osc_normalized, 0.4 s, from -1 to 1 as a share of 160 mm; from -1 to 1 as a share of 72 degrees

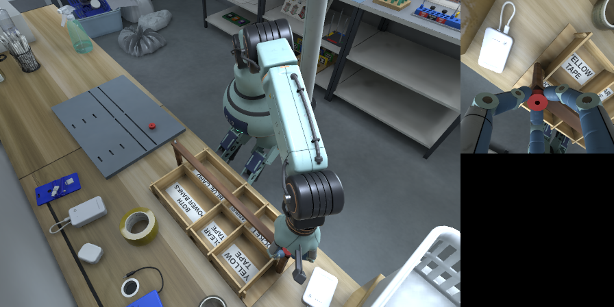R 353 537 171, 0 0 -100, 20 -98 0, 20, tips 0 -17 146, 16 9 146, -17 9 146. Base. Camera 604 620 810, -41 -47 -78, -75 66 0

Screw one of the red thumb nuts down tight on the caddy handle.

[0.001, -0.003, -0.001, -0.002, 0.005, -0.418, 0.92, 0.000, 0.000, 0.000, 0.000, 0.000, 0.000, 0.000, 0.000, 0.000, 0.000, 0.000, 0.000]
